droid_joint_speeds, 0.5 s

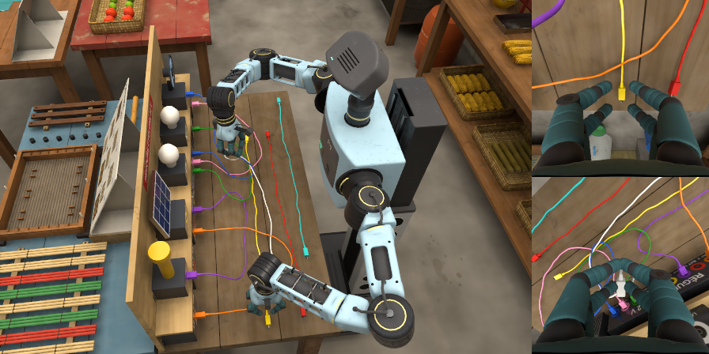R joints 70 49 -63 118 92 -104 11, 387 -150 172, -11 9 -99, 55 84 2, 0, tips 18 -4 129, 19 5 130, -19 12 130, -19 -11 131. L joints 93 93 -109 132 79 -78 41, 331 341 68, 0 0 -100, -100 -2 0, 21, tips 19 19 131, 19 -19 131, -19 -19 131, -19 19 131. Torso joints 656. Base. Camera 372 789 1229, -6 -61 -79, -100 10 0

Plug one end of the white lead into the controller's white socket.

[0.21, -0.25, -0.26, -0.21, -0.14, 0.06, -0.65, 1.00, 0.000, 0.000, 0.000, 0.000, 0.000, 0.000, 0.000, 0.000, 0.000, 0.000, 0.000, 0.000, 0.01, 0.00, 0.01, 0.00, 0.01, -0.01, 0.00, 0.81, 0.000, 0.000, 0.000, 0.000, 0.000, 0.000, 0.000, 0.000, 0.000, 0.000, 0.000, 0.000, -0.003, 0.000, 0.000, 0.000]
